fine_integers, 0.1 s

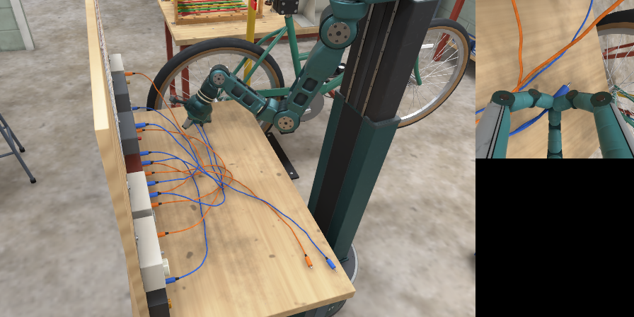R 433 -273 71, 7 -49 -87, -82 -53 23, 1, tips 0 -10 137, 5 3 134, -9 5 137. Base. Camera 796 858 938, -33 -67 -66, -91 41 5
43289,-27263,7118,23921,-12178,4111,102,0,-1038,13687,485,280,13405,-905,523,13717,0,0,0

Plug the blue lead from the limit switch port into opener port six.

45214,-25937,7695,25240,-10550,4704,0,0,-238,13087,-115,-120,12905,195,-177,12817,4,0,0
